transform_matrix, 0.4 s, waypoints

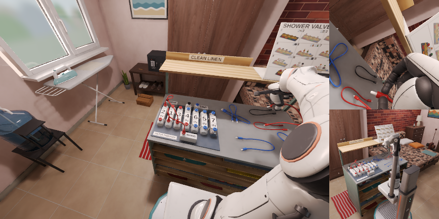R 627 -329 1123, 2 -47 -88, 98 -15 10, 0, tips 25 51 154, 27 78 157, 9 64 89, -15 61 79, -32 60 72. Base. Head 14 43. Camera 22 175 1541, 71 17 -69, 23 -97 0
matrix: 0.178 0.984 0.023 0.627 0.871 -0.147 -0.468 -0.329 -0.457 0.104 -0.883 1.123; gripper: 0.000; thumb: 0.025 0.051 0.154; index: 0.027 0.078 0.157; middle: 0.009 0.064 0.089; ring: -0.015 0.061 0.079; little: -0.032 0.060 0.072
base: 0.000 0.000 0.000
head: 0.236 0.757

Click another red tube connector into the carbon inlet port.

matrix: 0.112 0.994 0.002 0.597 0.671 -0.074 -0.738 -0.331 -0.733 0.083 -0.675 1.187; thumb: 0.028 0.077 0.139; index: 0.031 0.054 0.141; ring: -0.015 0.062 0.079; little: -0.031 0.060 0.072
